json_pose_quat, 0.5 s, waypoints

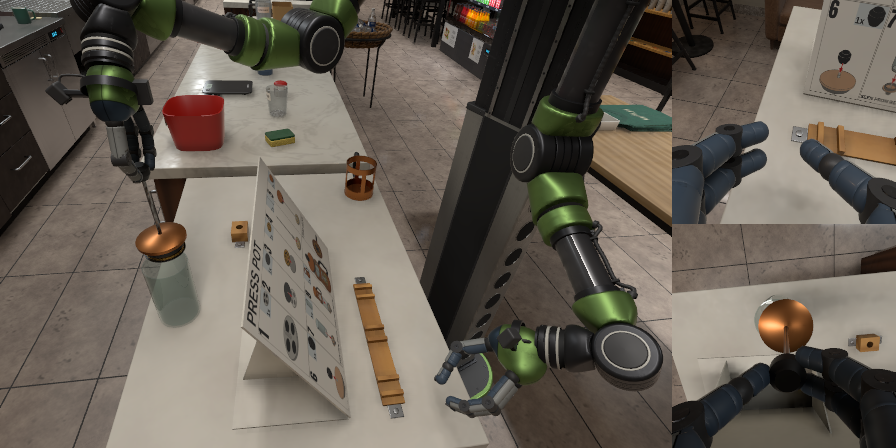R 711 -59 334, 0 0 -100, -35 -94 0, 18, tips 0 -18 145, 12 17 146, -12 18 146. L 377 370 91, 80 -19 -57, -24 -97 0, 24, tips 0 21 146, 12 -20 147, -12 -20 146. Base. Camera 704 532 642, -41 -67 -62, -87 48 5
{"right": {"position": [0.711, -0.059, 0.334], "rotation": [0.001, 0.984, -0.176, -0.001], "gripper": 0.018, "thumb": [0.000, -0.018, 0.145], "index": [0.012, 0.017, 0.146], "middle": [-0.012, 0.018, 0.146]}, "left": {"position": [0.377, 0.370, 0.091], "rotation": [0.054, 0.880, -0.107, 0.459], "gripper": 0.024, "thumb": [0.000, 0.021, 0.146], "index": [0.012, -0.020, 0.147], "middle": [-0.012, -0.020, 0.146]}, "base": [0.000, 0.000, 0.000]}

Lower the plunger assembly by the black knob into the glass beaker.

{"right": {"position": [0.717, -0.045, 0.312], "rotation": [-0.001, 0.984, -0.176, 0.001], "gripper": 0.003, "thumb": [0.000, -0.003, 0.140], "index": [0.012, 0.004, 0.142], "middle": [-0.012, 0.006, 0.142]}, "left": {"rotation": [0.054, 0.880, -0.107, 0.460]}}
